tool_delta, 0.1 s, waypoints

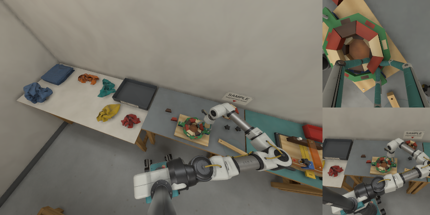R 368 968 354, -5 100 -1, 100 5 6, 26, tips 0 -27 199, 10 12 197, -10 12 197. Base. Camera 1044, 0 87 50, 100 1 0

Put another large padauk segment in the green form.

R502497484500500500506t500496500i503501500m496501500 B500500500
